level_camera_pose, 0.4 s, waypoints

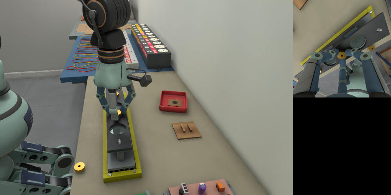R -78 313 433, 1 100 0, -84 0 -54, 18, tips 0 -17 146, 14 9 146, -14 10 146. Base. Camera 414, 1 52 85, 100 -1 0
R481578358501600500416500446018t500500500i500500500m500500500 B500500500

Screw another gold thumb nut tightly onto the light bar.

R481578359500600499404501526020t500498500i502501500m498502500
